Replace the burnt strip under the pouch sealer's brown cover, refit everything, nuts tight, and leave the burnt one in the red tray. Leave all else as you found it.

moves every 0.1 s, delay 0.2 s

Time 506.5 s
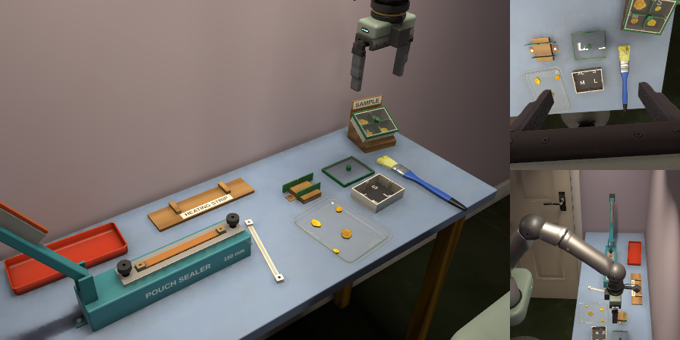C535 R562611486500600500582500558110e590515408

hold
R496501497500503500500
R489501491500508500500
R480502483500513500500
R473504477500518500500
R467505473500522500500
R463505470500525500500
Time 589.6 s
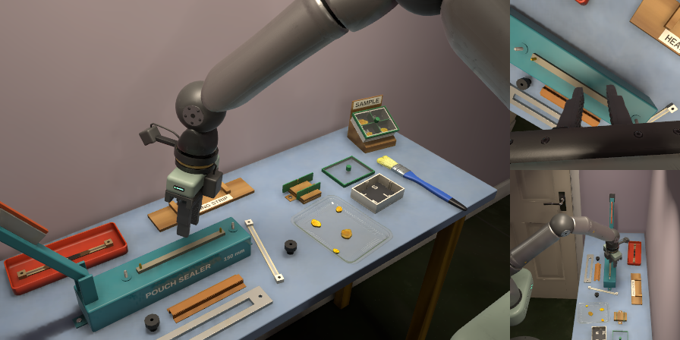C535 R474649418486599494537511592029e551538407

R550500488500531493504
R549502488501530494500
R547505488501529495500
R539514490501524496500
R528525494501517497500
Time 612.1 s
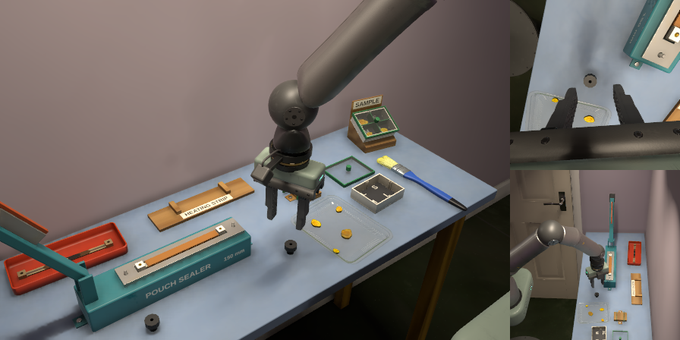C535 R516653425500600500412500547046e576527417

R500511500
hold
hold
hold
R500508499
R500515499500500501494
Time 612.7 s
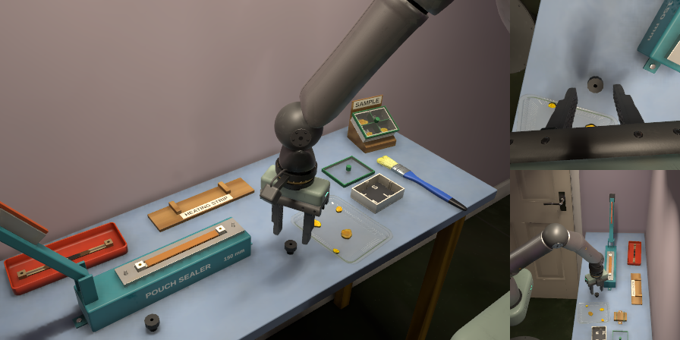C535 R518660425501600500411501545046e574531420

R499518500
R500515500
R500509500
hold
hold
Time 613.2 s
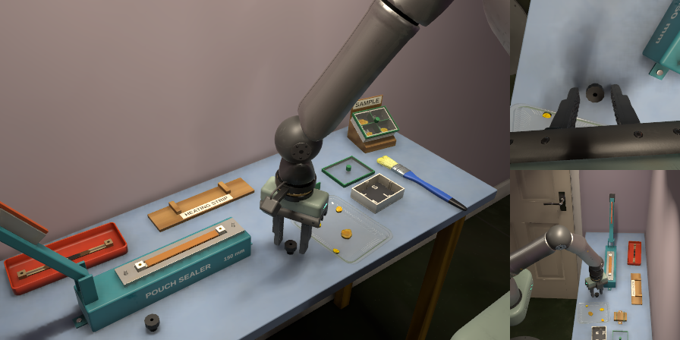C535 R518667425500600500411500545040e570535421

R500500500500500500471
hold
hold
hold
hold
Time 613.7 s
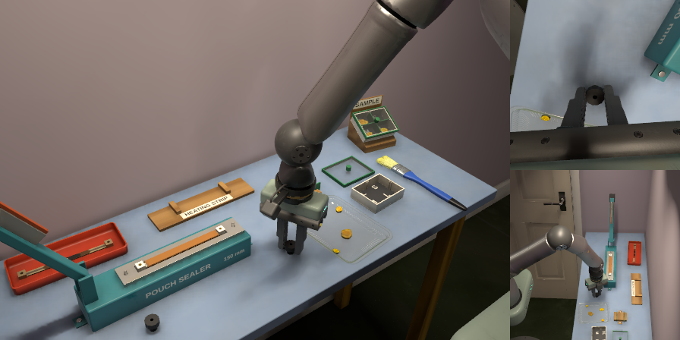C535 R518668425500600500411500545022e570535422

hold
R500491500
R500481500
R499470500500498500500
R496463500500494500500
R487462501500481500500
R478467502500467499500
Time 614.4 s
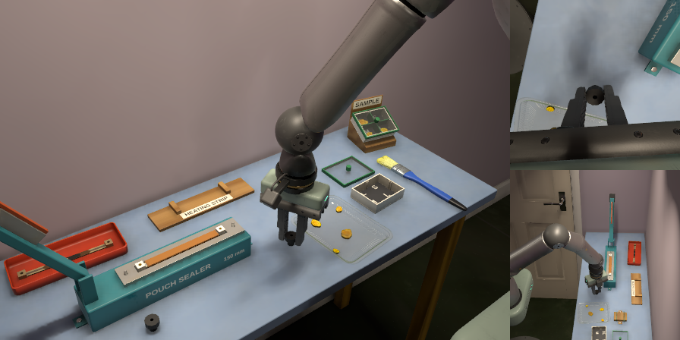C535 R517660425500600500410500544022e574531420

R473479502500459499500
R470490501500456500500
R469497502500455501500e492525518
R470500502500455501500
R472501502500457501500
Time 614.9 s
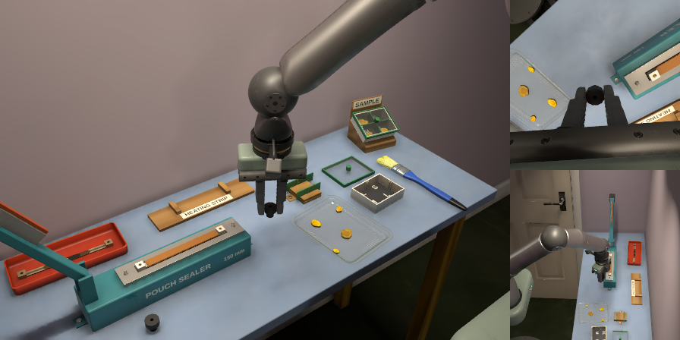C535 R506645426501600500401501484022e577532422

R474503501500461500500
R482509501500474500500
R491513501500486500500
R497509500500494501500
R499503500
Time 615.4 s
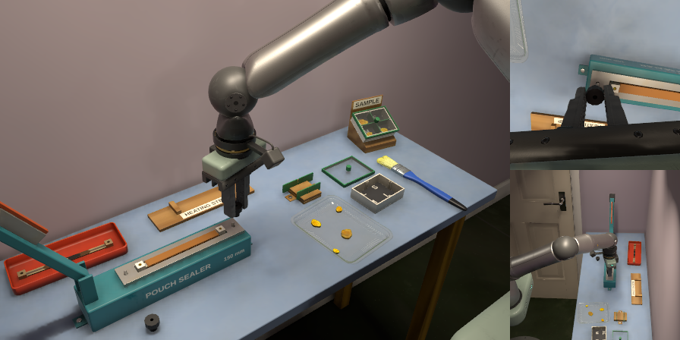C535 R492647427500600500437500423022e571545429

hold
hold
R500503500
R500506500
R500507500
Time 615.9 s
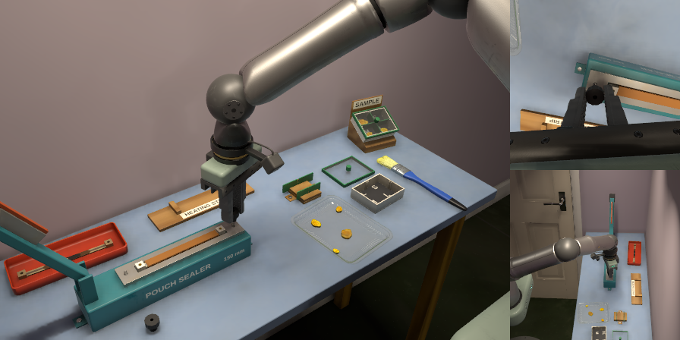C535 R491650427499600500441500419022e570547430

R500506500
hold
hold
R500501500500518500500
R500501500500537500500
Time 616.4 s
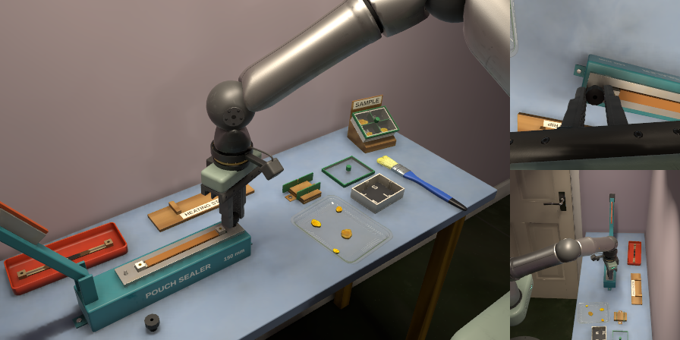C535 R491652427500600500441500419022e569548430

R500501500500548499500
R500501500500554499500e492489487
R500501500501557500500
R500501501501558499500
R500501501500558499500
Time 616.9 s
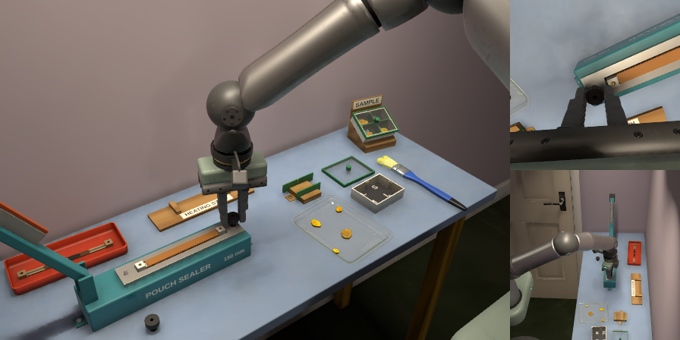C535 R491652427499600500401499486022e566543426

R501501500500558500500
R501501500500558499500
R501501500500559499500
R501501500500558499500
R501501500500558499500e491495485
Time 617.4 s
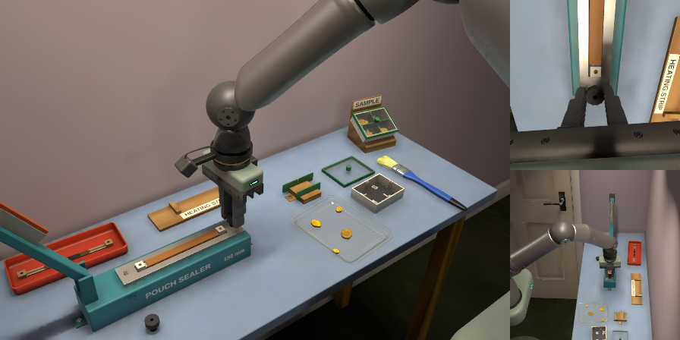C535 R491652427500600500435500576022e560537416

R501501500500558499500
R501501500500558499500
R501501500500558500500
R501501500499558500500
R501501500499558500500
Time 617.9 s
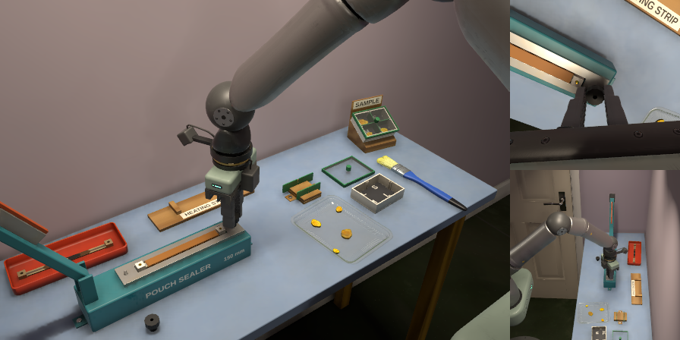C535 R491652427500600500549500587022e555533406

R501501500500558500500
R501501500500558500500
R500501500499558500500
R500501500500558500500
R500501500500558500500
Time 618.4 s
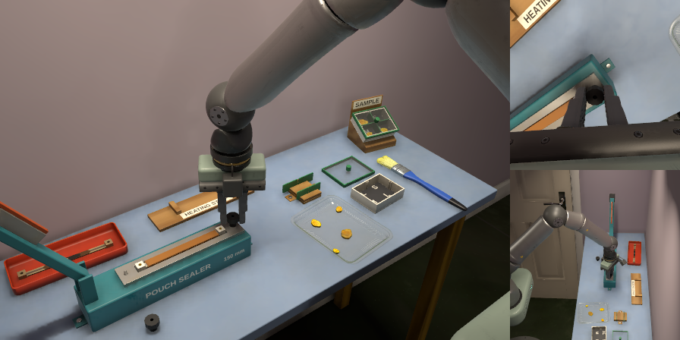C535 R491652427500600500600500506022e549532396

R500501500500558500500
R500501500500558500500
R500501500500558500500
R500501500500557500500e491504484
R500501500500551500500
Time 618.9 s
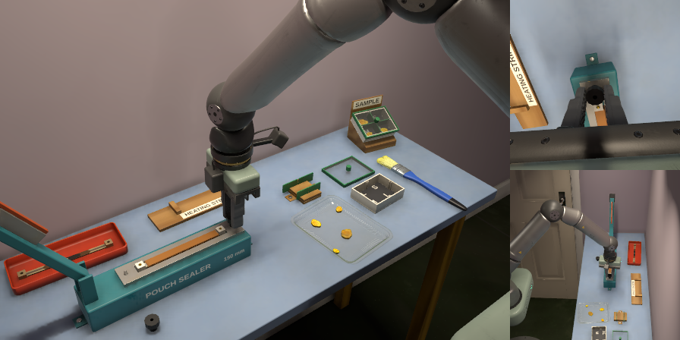C535 R491652427500600500539500408022e543533386

R500501500500542499510
R500501500500524499500
R500501500500508500500
hold
R500500500500497500500
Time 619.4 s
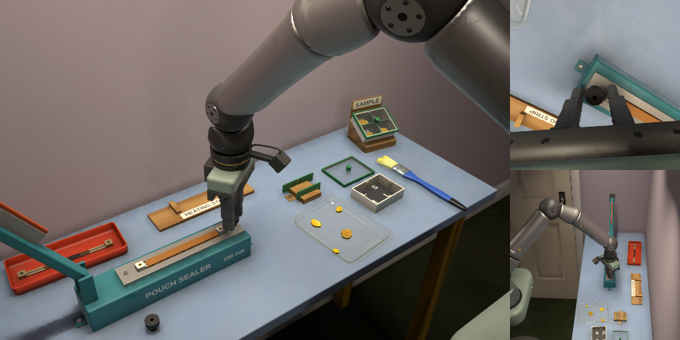C535 R491653427500600500469500405032e539535379

R500500500500482500500
R500500500500465500500
R500500500500452500500
R500499500500445500500
R500499500500442500500
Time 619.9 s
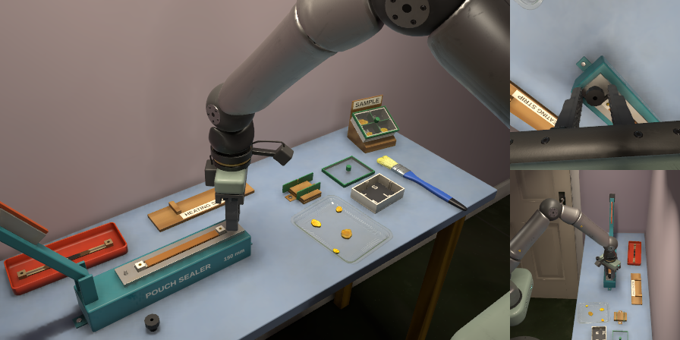C535 R491653427500600500494500400032e540534381

R500500500500441500500
R500500500500442500500
R500500500499442500500
R500500500499442500500e512500523
R500500501499442500500
